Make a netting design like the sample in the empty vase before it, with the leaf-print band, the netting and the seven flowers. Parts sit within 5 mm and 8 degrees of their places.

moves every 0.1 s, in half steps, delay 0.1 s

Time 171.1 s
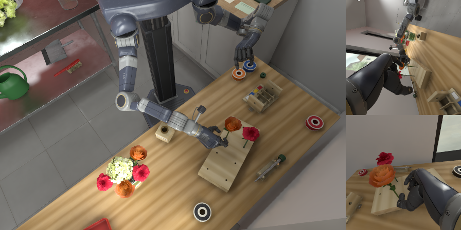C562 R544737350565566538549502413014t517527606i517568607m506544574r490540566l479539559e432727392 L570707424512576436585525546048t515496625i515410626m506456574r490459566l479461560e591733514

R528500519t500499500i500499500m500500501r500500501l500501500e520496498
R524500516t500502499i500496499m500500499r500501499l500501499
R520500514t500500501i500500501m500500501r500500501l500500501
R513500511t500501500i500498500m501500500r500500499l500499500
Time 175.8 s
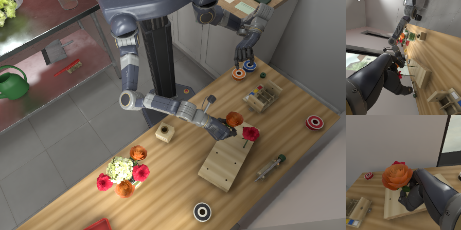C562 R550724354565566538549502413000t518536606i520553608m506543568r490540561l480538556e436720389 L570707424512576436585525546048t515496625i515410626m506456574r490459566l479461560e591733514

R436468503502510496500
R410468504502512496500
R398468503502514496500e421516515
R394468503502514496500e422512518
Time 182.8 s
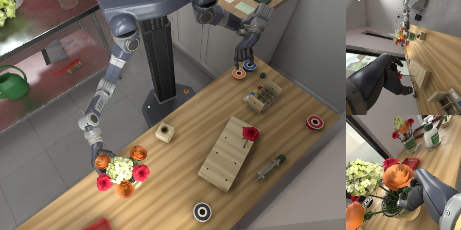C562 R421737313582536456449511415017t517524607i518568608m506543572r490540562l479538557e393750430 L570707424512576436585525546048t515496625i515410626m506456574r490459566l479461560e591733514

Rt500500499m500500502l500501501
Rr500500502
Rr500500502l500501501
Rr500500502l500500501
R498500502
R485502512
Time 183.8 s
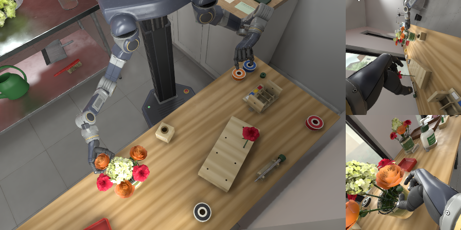C562 R412739320581538456449511415017t517524606i517570608m506543574r490540566l478539559e392752436 L570707424512576436585525546048t515496625i515410626m506456574r490459566l479461560e591733514

R468476562501498514500e484500536
R499464568502498516500e491504533
R532458573502498516500e501510528
R560456568501498514500e506510519
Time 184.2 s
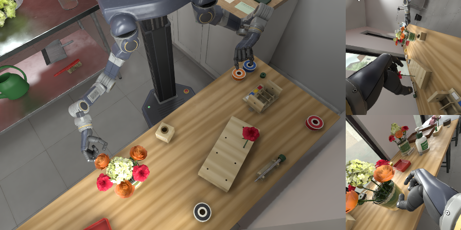C562 R409734332578546457449506414017t517524606i517570608m506543574r490540566l478539559e390753443 L570707424512576436585525546048t515496625i515410626m506456574r490459566l479461560e591733514

R577456558501498510500e507506507
R588460547501500508500e505502493
R595468540501498508500e504498481
R598472534501498508500e505494471
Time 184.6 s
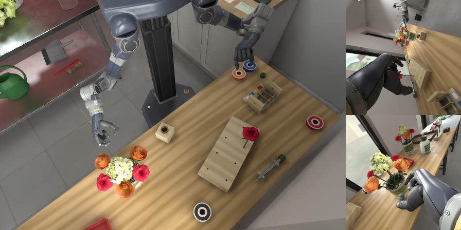C562 R426725344573553457448503415017t517524606i517570608m506543574r490540566l478539559e392754443 L570707424512576436585525546048t515496625i515410626m506456574r490459566l479461560e591733514

R600476528501498506500e506490459
R603482521501498506500e509488449
R604488517e512482440
R606492513500500504500
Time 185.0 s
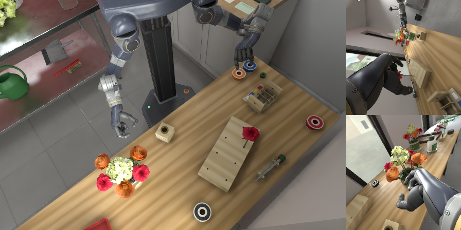C562 R452721350571557458449501414017t517524606i517570608m506543574r490540566l478539559e394751433 L570707424512576436585525546048t515496625i515410626m506456574r490459566l479461560e591733514

R604496509500500504500
R605502505500500504500
R605506501500500504500e545476429
R603508501e547474433
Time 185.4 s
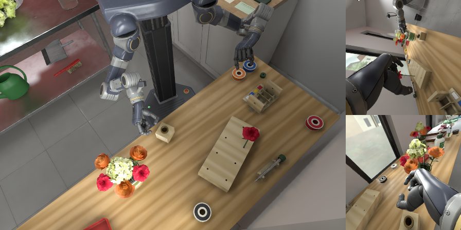C562 R475721351569559458449499414017t517524606i517570608m506543574r490540566l478539559e402747417 L570707424512576436585525546048t515496625i515410626m506456574r490459566l479461560e591732514

R602510499500498502500e558478439
R604514499500498502500e567478447
R602516497500500502500e570478454
R602518497500500502500e572478460
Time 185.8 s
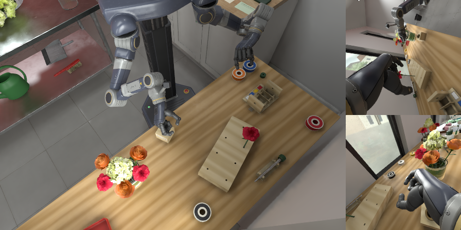C562 R495724350568560459449499414017t517524606i517570608m506543574r490540566l478539559e416742405 L570707424512576436585525546048t515496625i515410626m506456574r490459566l479461560e591732514

R602518497e575478466
R600518497500500502500e575478472
R600520495e576480480
R600522495e577478486
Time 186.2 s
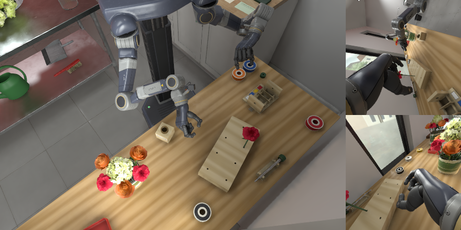C562 R521729349567562459449498414017t517524606i517570608m506543574r490540566l478539559e433737398 L570707424512576436585525546048t515496625i515410626m506456574r490459566l479461560e591732514

R600522497e577476490
R598520497e580474495
R596520496500498502500e581474501
R586518497e573474504
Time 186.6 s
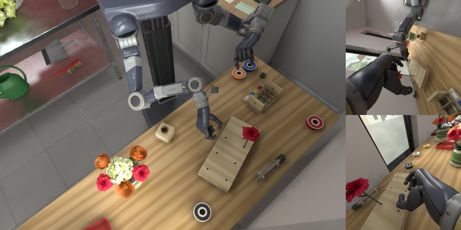C562 R544734348567563459450498414017t517524606i517570608m506543574r490540566l478539559e451731397 L570707424512576436585525546048t515496625i515410626m506456574r490459566l479461560e591733514

R570516497e561478508
R546510497e543484507
R524506499e525490505
R508500501
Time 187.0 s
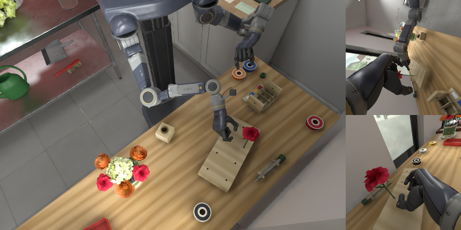C562 R556737348566563460450498414017t517524606i517570608m506543574r490540566l478539559e461728399 L571707424512576436585525546048t515496625i515410626m506456574r490459566l479461560e591732514

R500498500
hold
hold
hold
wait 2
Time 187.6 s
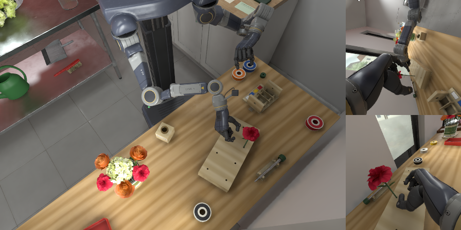C562 R556737348567563460450498413017t517524606i517570608m506543574r490540566l478539559e461727399 L570707424512576436585525546048t515496625i515410626m506456574r490459566l479461560e591733514

hold
hold
R494500501
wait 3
R513500493t500501500i500498499
R528500483t500504499i500496498m500500499r500500499l501501499
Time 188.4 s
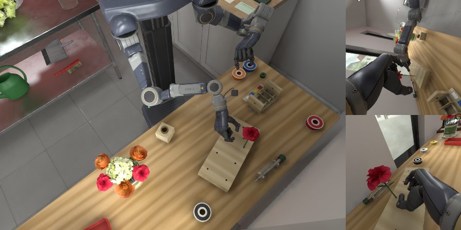C562 R556737347567563460450498414017t517524606i517570608m506543574r490540566l478539559e462727399 L570707424512576436585525546048t515496625i515410626m506456574r490459566l479461560e591733514

R534500480t500501500i500499500m500500501r499500500l501500500
R532500480t500503499i500497499m500500499r500500499l500500499
R528500483t500499501i500500501m500500501r500500501l500500501
R523498486t500502499i500497499m500500499r500500499l500500499
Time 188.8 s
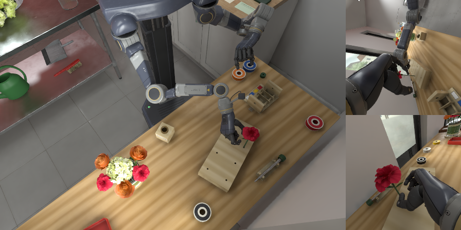C562 R564738343567563460450498413013t517527606i517567607m506543574r490540565l479539559e469723401 L571708424512576436585525546048t515496625i515410626m506456574r490459566l479461560e591733514

R517498490t500500501i500500501m500500501r500500501l500500501
R511498493t500503499i500497499m500500499r500500499l500500499
Rt500500501i500501501m500500501r500500501l500500501
hold
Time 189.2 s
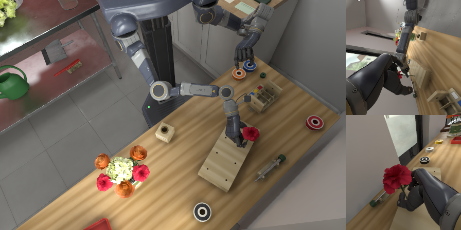C562 R568738340567563460450498414011t517529606i518565607m506543573r490540565l478539559e473720402 L570707424512576436585525546048t515496625i515410626m506456574r490459566l479461560e591733514

R498498500
Rt500499500
hold
R496498502t500504500i500496500
